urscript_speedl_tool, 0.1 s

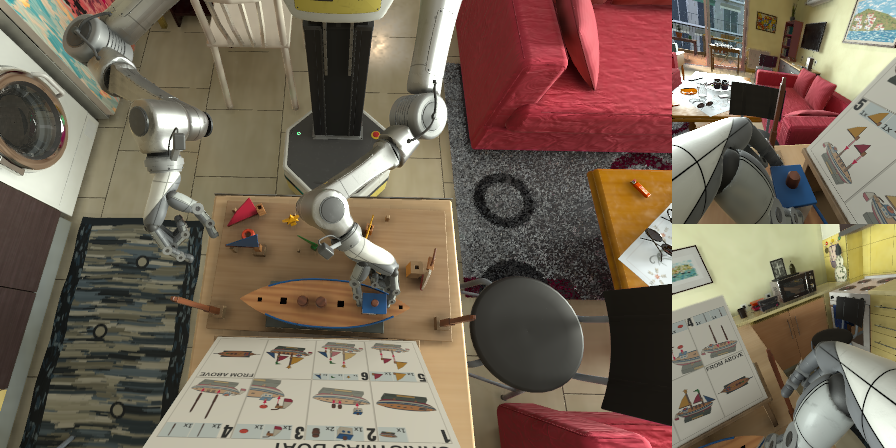R -261 644 185, 58 64 -50, -66 1 -75, 29, tips 14 20 134, 17 82 135, 7 47 80, -11 43 71. L 86 750 88, -1 70 -71, -100 0 2, 25, tips 14 -20 134, 16 -75 135, 7 -48 68, -11 -46 61. Base. Camera 1767, 0 94 33, 100 0 0

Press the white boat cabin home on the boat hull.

speedl(in_tool([0.000, 0.000, 0.000, 0.00, 0.00, 0.00]), a=5) # right
rq_move(184) # right
set_thumb([0.000, 0.000, 0.000]) # right
set_index([0.000, 0.000, 0.000]) # right
set_middle([0.000, 0.000, 0.000]) # right
set_ring([0.000, 0.000, 0.000]) # right
speedl(in_tool([0.000, 0.000, 0.000, 0.00, 0.00, 0.00]), a=5) # left
rq_move(230) # left
set_thumb([0.000, 0.000, 0.000]) # left
set_index([0.000, 0.000, 0.000]) # left
set_middle([0.000, 0.000, 0.000]) # left
set_ring([0.000, 0.000, 0.000]) # left
set_base([0.000, 0.000, 0.00])
